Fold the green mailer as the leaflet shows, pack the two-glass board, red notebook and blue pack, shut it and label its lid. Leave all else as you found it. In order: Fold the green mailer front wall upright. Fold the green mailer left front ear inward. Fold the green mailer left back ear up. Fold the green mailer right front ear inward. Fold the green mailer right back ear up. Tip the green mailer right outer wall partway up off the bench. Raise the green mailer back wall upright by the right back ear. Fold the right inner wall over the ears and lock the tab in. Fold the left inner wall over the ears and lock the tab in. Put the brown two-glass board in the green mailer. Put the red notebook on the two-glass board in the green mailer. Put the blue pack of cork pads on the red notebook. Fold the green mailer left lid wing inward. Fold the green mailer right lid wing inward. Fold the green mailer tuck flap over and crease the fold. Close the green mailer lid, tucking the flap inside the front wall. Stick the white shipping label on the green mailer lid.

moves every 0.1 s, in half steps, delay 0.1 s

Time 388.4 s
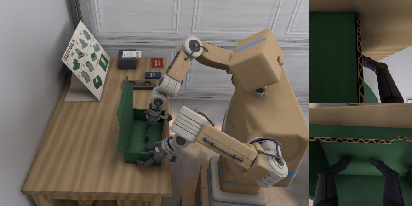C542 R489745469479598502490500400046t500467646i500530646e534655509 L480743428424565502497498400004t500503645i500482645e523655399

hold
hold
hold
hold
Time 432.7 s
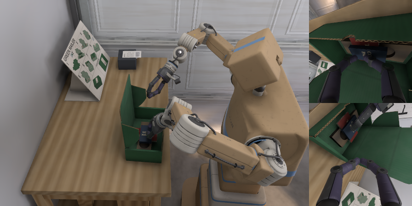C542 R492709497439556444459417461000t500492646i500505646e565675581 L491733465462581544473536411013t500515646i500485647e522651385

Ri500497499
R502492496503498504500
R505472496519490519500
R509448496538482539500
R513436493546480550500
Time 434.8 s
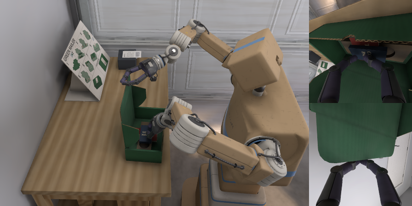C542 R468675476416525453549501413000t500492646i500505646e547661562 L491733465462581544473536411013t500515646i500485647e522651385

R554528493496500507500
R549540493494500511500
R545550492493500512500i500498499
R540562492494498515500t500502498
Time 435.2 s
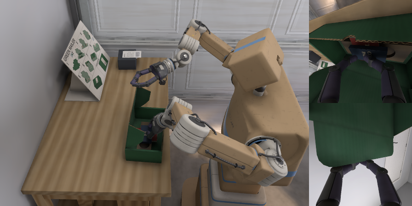C542 R479676475414516452549500413000t500492646i500505645e548666565 L491733465462581544473536411014t500515646i500485647e522651385

R537570490492498519500t500510494i500486493
R531552489489498521500t500519490i500474485
R530540491489498521500t500523487i500470480
R523536499488500523500t500522488e526690482
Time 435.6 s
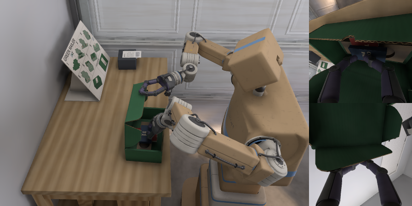C542 R486688473414502450550500414000t500493645i500503645e549694569 L491733465462581544473536411013t500515645i500485647e522651385

R517542507488504523500t500522488 Lt500508503
R510544510489504521500i500470481
R505528507491504513500 Lt500508504
R502512505t500522488i500469480
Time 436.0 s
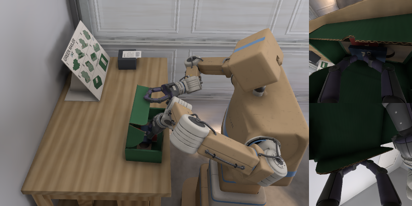C542 R490696474414488450550501413000t500494645i500504645e555720563 L491733465462581544473536411013t500515645i500485647e522651385

hold
hold
Rt500521488i500469480
R500498500503498499500t500518488i500472481
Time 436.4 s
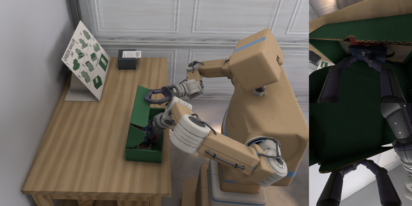C542 R490696474414486451549501413000t500495645i500504645e556721563 L491733465462581544473536411013t500515646i500485647e522651385

R495496504512492499500t500505494i500487491 Lt500508502
R491494509522486498500t500486500i500512500
R489494512527482496500t500479501i500527502
R486492513528482495500t500474502i500527503
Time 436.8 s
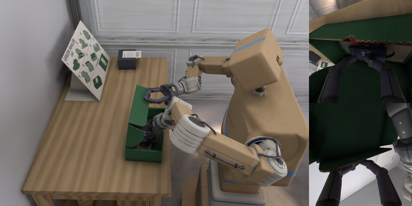C542 R488695475417492445555509417002t500489644i500507644e556706572 L491733465462581544473536411013t500515646i500485647e522651385

R484492512528482495500t500478501
R484492509530482496500t500485501
R488492505531482494500t500492500i500502500
R492492498529482493500t500498501i500499500
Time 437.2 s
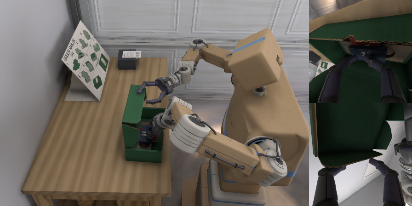C542 R485694476425505435564524427050t500464646i500531647e557690577 L491733465462581544473536411013t500515646i500485647e522651385

R494492494531482494500t500501501
R495492493530482496500t500504501 Lt500508503
R496492491528482495500t500506500i500499500
R495492488528482495500t500507500
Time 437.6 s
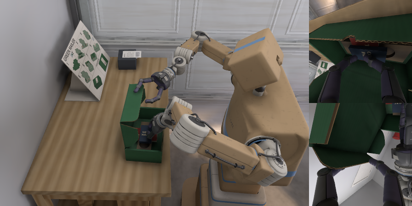C542 R484693476433521428573535442049t500464647i500530647e556680575 L491733465462581544473536411013t500515646i500485647e522651385

R496492486528482495500t500508500i500499500e484448480
R496492486529482497500t500507500i500499500e482448474
R497490489529482497500t500506499e481454472
R497492489525486495500
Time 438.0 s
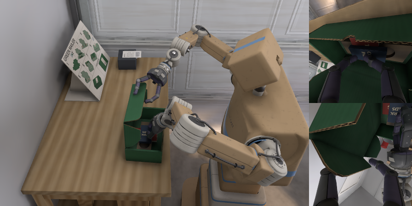C542 R483692474443537427581543460041t500471647i500529647e552671571 L491733465462581544473536411013t500515646i500485647e522651385

R500494491515492497500
hold
hold
Rt500501500
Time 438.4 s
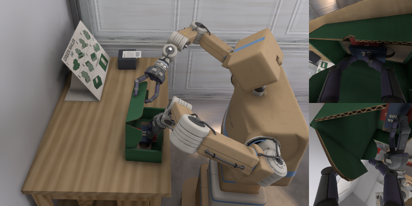C542 R483691473448545428583545468038t500473646i500529647e551667569 L491733465462581544473536411013t500515646i500485647e522651385

Rt500485500i500501500
Rt500479501
Rt500479500
R501496498t500484500
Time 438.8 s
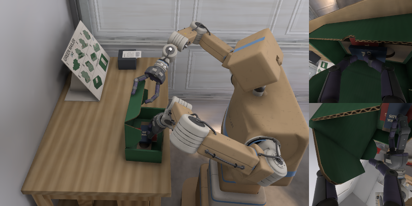C542 R483692473448545427583545468058t500455647i500529647e551667568 L491733465462581544473536411013t500515646i500485647e522651385

Rt500490500
Rt500494501
Rt500496501
Rt500496501
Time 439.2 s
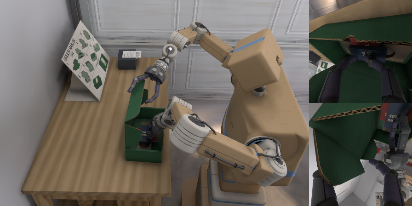C542 R483691473448545427583545468069t500444647i500529647e551667568 L491733465462581544473536411013t500515646i500485647e522651385

Rt500495501
Rt500494500
Rt500494500
Rt500493499
Rt500493499
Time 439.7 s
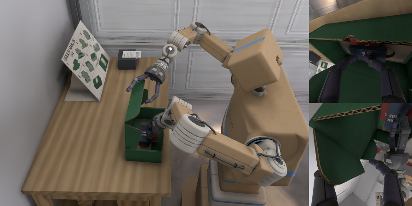C542 R483691473448545427583545468076t500436648i500529647e551667568 L491733465462581544473536411013t500515646i500485647e522651385

R501500498497498494500t500493499
R496504500490498472500t500494499
R491510500484498453500t500494499
R491512500480498444500t500496499
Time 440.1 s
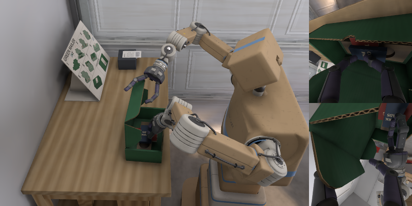C542 R482692473454548425589533467085t500428646i500529647e549668567 L491733465462581544473536411013t500515646i500485647e522651385

R491516500479498441500
R493518501479496441500
R494516499482496449500
R496510498489498469500
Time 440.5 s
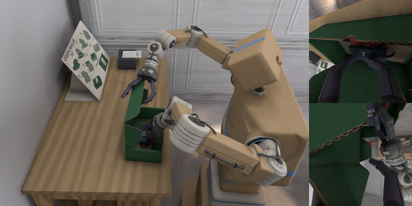C542 R481696473477550417594490467088t500424646i500529647e544670562 L491733465462581544473536411013t500515646i500485647e522651385

Rt500499500
Rt500498499 Lt500508502
Rt500498499
Rt500508501
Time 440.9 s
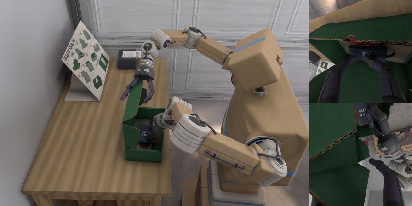C542 R480695473481551416593483468091t500421644i500529647e543670560 L491733465462581544473536411014t500515646i500485647e522651385

Rt500516505
Rt500517506
hold
hold
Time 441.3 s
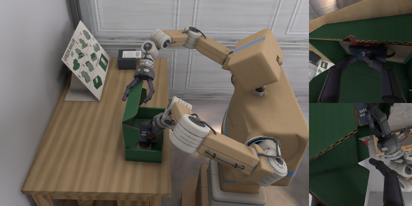C542 R480695473480551416593483468079t500434648i500529647e543670561 L491733465462581544473536411014t500515645i500485647e522651385

Lt500507503
hold
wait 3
Rt500496500
Rt500497500
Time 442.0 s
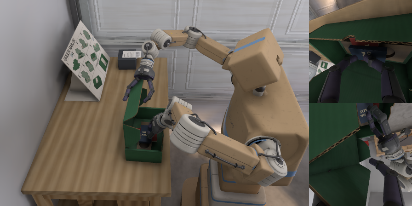C542 R480695474480551416593483467079t500434649i500529647e543670561 L491733465462581544473536411013t500515646i500485647e522651385

Rt500498500
Rt500498500
Rt500499501
Rt500500501
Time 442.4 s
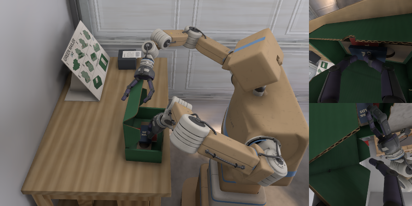C542 R480695474480551416593483467088t500425647i500529647e543670561 L491733465462581544473536411013t500515646i500485647e522651385

Rt500504502
Rt500509503
Rt500507501
Rt500504500
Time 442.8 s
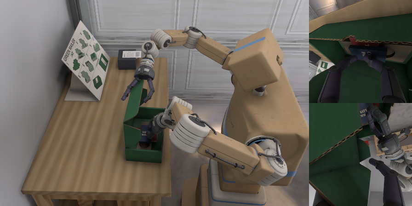C542 R480695474480551416593483467083t500430648i500529647e544670561 L491733465462581544473536411013t500515646i500485647e522651385

Rt500503499
Rt500501499
R503512495t500497499
Rt500500501
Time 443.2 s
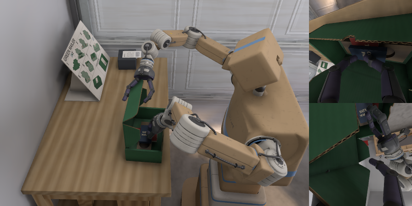C542 R480695473481550416593483468082t500431647i500529647e543670561 L491733465462581544473536411013t500515646i500485647e522651385

R503506495t500506504
R506482497t500510505
R509454496t500510505
R507430495502502505500t500502502 Lt500508503
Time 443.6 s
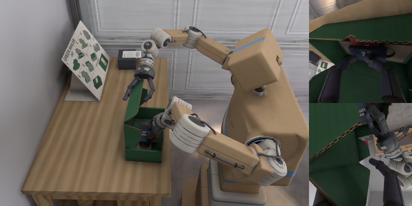C542 R481692473481550416593481468075t500438652i500529647e544668560 L491733465462581544473536411013t500515646i500485647e522651385

R503418499506504514500t500493498
R493422501513504527500t500494497
R479428500519506540500
R462450500525508550500t500495497
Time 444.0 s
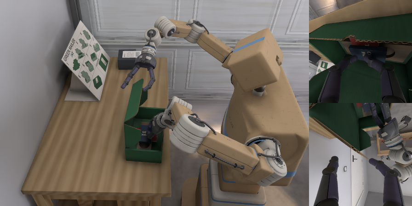C542 R479676474469553421593501465080t500433650i500529647e546658558 L491733465462581544473536411013t500515646i500485647e522651385

R452468501527510551500t500492496
R466484500518506535500e506478489
hold
R500498500501502503500
